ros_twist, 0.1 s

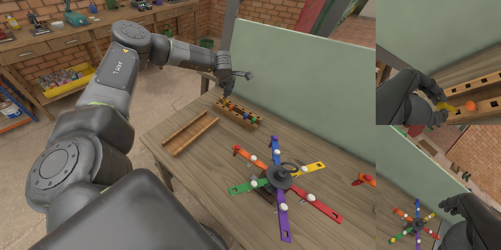R 416 -285 510, 0 0 -100, 100 0 0, 96, tips 15 -12 123, 21 106 124, 4 106 125, -13 107 122, -28 104 102. L 610 352 125, 0 -1 -100, -96 -26 0, 10, tips 15 -34 124, 24 -58 125, 6 -60 126, -10 -40 63, -21 -39 57. Base. Head 45 48. Camera 59 56 588, 45 47 -76, 71 -71 -2

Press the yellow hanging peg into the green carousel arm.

right_twist: {linear: {x: 0.000, y: 0.000, z: 0.000}, angular: {x: 0.00, y: 0.00, z: 0.00}}
right_gripper: {position: 0.096}
right_thumb: {thumb_x: 0.000, thumb_y: 0.000, thumb_z: 0.000}
right_index: {index_x: 0.000, index_y: 0.000, index_z: 0.000}
right_middle: {middle_x: 0.000, middle_y: 0.000, middle_z: 0.000}
right_ring: {ring_x: 0.000, ring_y: 0.000, ring_z: 0.000}
right_little: {little_x: 0.000, little_y: 0.000, little_z: 0.000}
left_twist: {linear: {x: -0.106, y: -0.082, z: 0.123}, angular: {x: -0.01, y: -0.02, z: 0.35}}
left_gripper: {position: 0.000}
left_thumb: {thumb_x: 0.000, thumb_y: 0.000, thumb_z: 0.000}
left_index: {index_x: 0.000, index_y: 0.000, index_z: 0.000}
left_middle: {middle_x: 0.000, middle_y: 0.000, middle_z: 0.000}
left_ring: {ring_x: 0.001, ring_y: 0.001, ring_z: -0.015}
left_little: {little_x: -0.005, little_y: 0.000, little_z: -0.015}
cmd_vel: {linear: {x: 0.000, y: 0.000}, angular: {z: 0.00}}
head: {pan: 0.00, tilt: 0.00}
